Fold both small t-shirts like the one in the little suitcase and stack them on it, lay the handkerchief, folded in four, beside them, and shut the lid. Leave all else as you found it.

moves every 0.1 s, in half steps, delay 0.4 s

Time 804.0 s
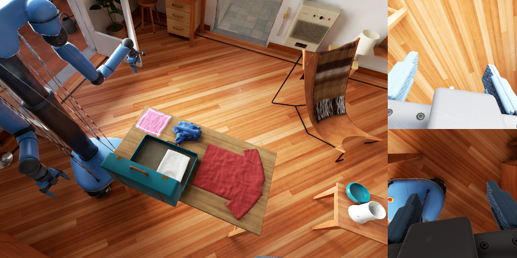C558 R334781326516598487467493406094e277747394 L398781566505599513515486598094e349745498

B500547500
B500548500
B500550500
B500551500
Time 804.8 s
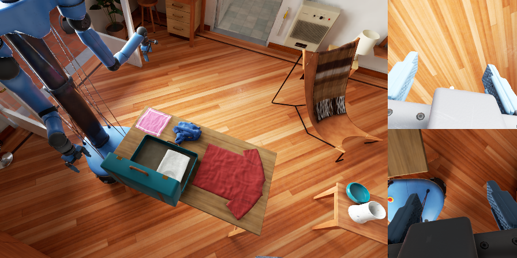C558 R354780362516598487467493406094e296747429 L418781602505599513515486598094e368745533

B500556500
B500557501
B500558501
B500558500
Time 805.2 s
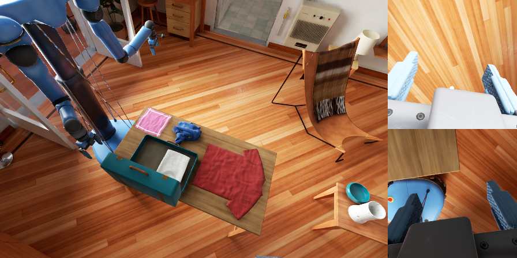C558 R365780383516598487467493406094e308747450 L429781623505599513515486598094e380745554

B500558499
B500558500
B500558500
B500557500
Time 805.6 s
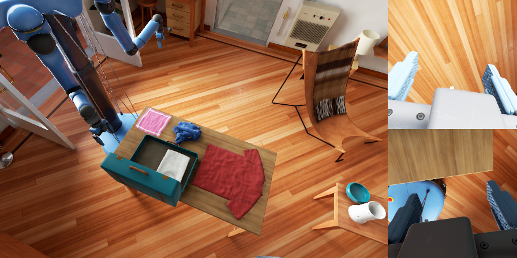C558 R378780405516598487467493406094e321747472 L442781645505599513515486598094e392745577

B500557500
B500557500
B500556500
B500555500
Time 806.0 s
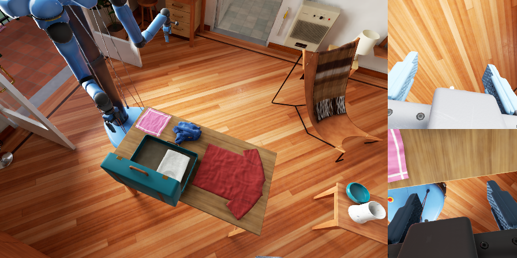C558 R391780428516598487467493406094e333747495 L454781668505599513515486598094e405745600

B500554500
B499554500
B499552500
B500551500
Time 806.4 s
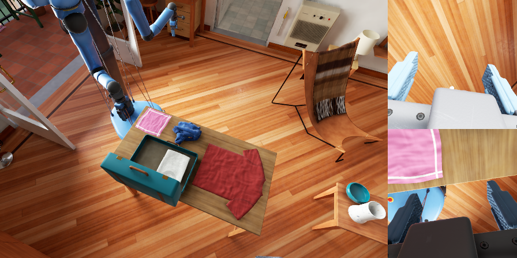C558 R403780450516598487467493406094e345747517 L467781690505599513515486598094e417745622

B501550501
B500548500
B500546500
B500545500
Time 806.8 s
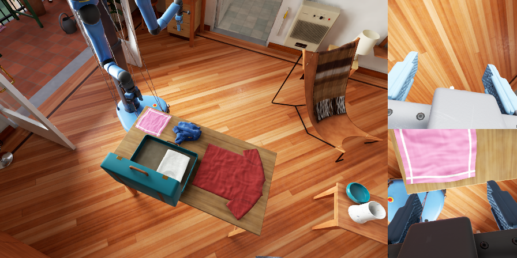C558 R414780472516598487467493406094e357747539 L478781712505599513515486598094e429745643

B500543500
B500541500
B500539500
B500537500
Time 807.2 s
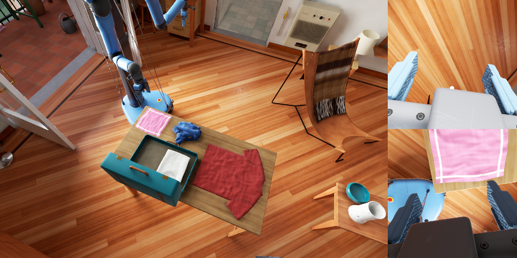C558 R425780491516598487467493406094e368747557 L489781731505599513515486598094e439745662

B500534500
B500532500
B500530500
B500528500
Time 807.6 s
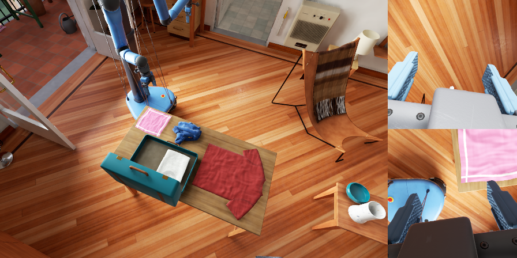C558 R434780507516598487467493406094e377747574 L498781747505599513515486598094e448745678

B500525500
B500522500
B500520500
B500517500
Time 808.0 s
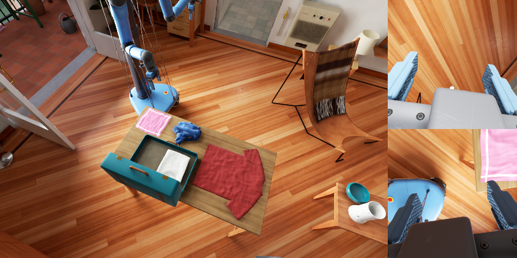C558 R441780520516598487467493406094e384747587 L505781760505599513515486598094e455745691

B500514500
B500511500
B500509500
B500506500
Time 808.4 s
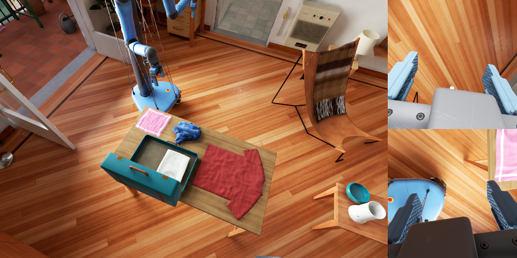C558 R446780529516598487467493406094e389747596 L510781769505599513515486598094e460745700

B500504500
hold
hold
hold
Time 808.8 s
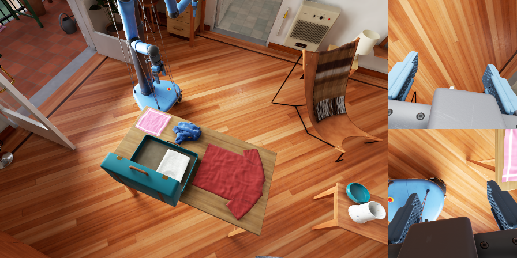C558 R449780533516598487467493406094e391747600 L513781774505599513515486598094e463745705

L525498471502526501500
L552496442502552504500
L558496431503558505500
L555496429505558504500
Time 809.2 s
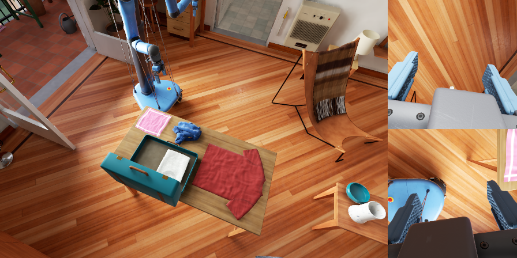C558 R449780534516598487467493406094e392747601 L513781774505599513515486598094e463745706

L551496428503560503500
L546494427503558503500
L540494424503558503500
L537496422503558503500
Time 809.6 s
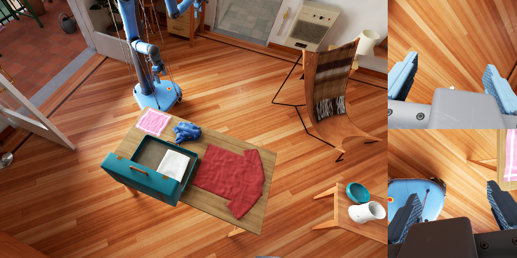C558 R449780534516598487467493406094e392747601 L522780764506599513545485588094e464746702

L535496422503558503500
L530496421503558503500
L526496420503558503500
L523496420503558503500
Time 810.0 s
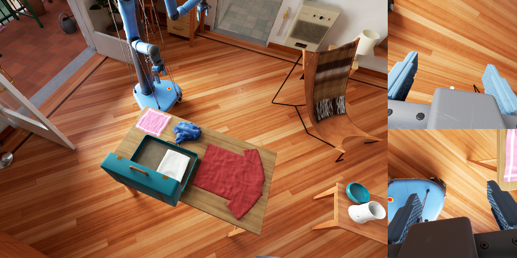C558 R449780534516598487467493406094e392747601 L532779747510599513579485559094e464746697

L517496420503558503500
L513496419503558503500
L509496418504558501500
L505494420504558501500
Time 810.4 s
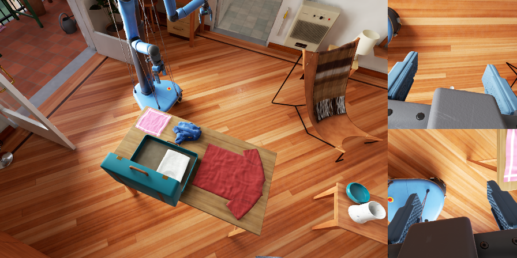C558 R449780534516598487467493406094e392747601 L539778729513599511597485517094e462747693

L502494420504558501500
L499496421503556500500
L495496422503556500500
L491496424504558501500
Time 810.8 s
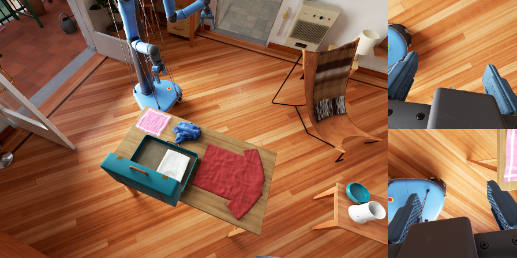C558 R449780534516598487467493406094e392747601 L542777711515598508595487472094e460747690

L487496426506558500500
L484496426506558500500
L481494426506558500500
L477494428504558498500
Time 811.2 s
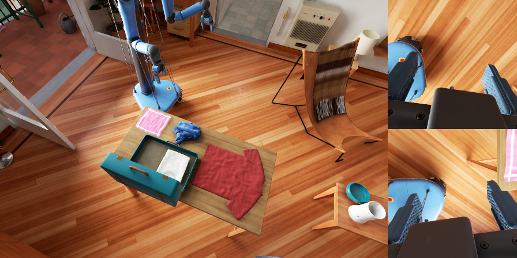C558 R449780534516598487467493406094e392747601 L542776693518598504574490433094e457748688

L473496430504558498500
L470496433506558500500
L468496436506558500500
L465496436504558498500
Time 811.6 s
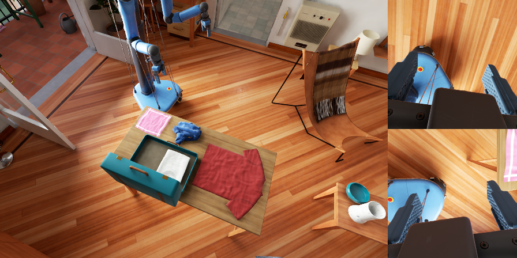C558 R449780534516598487467493406094e392747601 L538775677519598501536494407094e454748688

L461496438504556498500
L459494440504556498500
L458494444504558498500
L458496451504554498500
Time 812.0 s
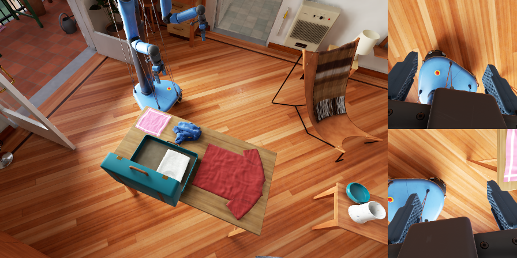C558 R449780534516598487467493406094e392747601 L531774661520598497491498400094e450748688

L474498472501532498500
L492500491
hold
L502500501500500500500
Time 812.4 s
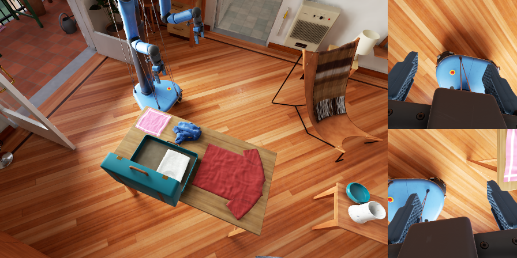C558 R449780534516598487467493406094e392747601 L522773648519598492449503414094e448748689

hold
hold
B501501499
B503503497
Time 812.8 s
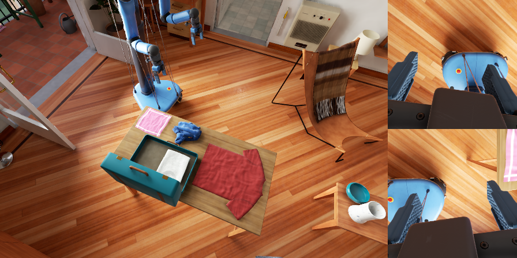C558 R449780534516598487467493406094e392747601 L519773644518598490437504422094e447748690

B505505494
B508506492
B510508490
B512510488
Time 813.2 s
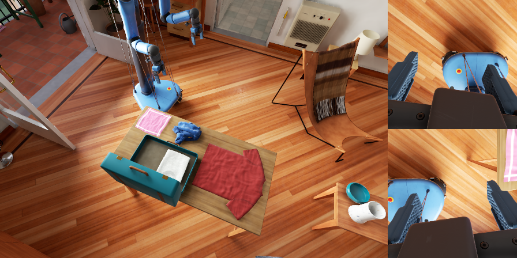C558 R449780534516598487467493406094e392747601 L519773644518598490437504423094e447748690

B514512486
B516513484
B518515482
B520517479
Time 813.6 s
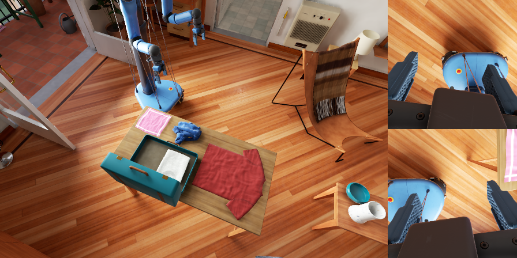C558 R451780534516598486464493407094e395747602 L524773642518598489435504424094e452748690

B522518477
B524519476
B526521474
B528523472
